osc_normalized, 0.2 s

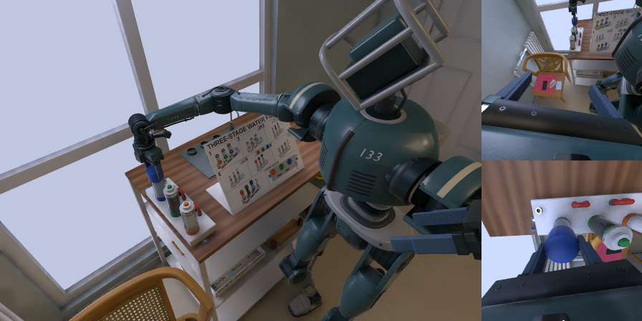R 515 -515 175, 0 -1 -100, -36 93 -1, 59. L 260 249 515, 42 -68 -60, -90 -22 -38, 110. Base. Camera 602 356 882, -36 -68 -64, -87 50 -4

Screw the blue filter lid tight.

[0.000, 0.000, 0.000, 0.000, 0.000, 0.000, -0.25, 0.000, 0.000, 0.000, 0.000, 0.000, 0.000, -1.00, 0.000, 0.000, 0.000]
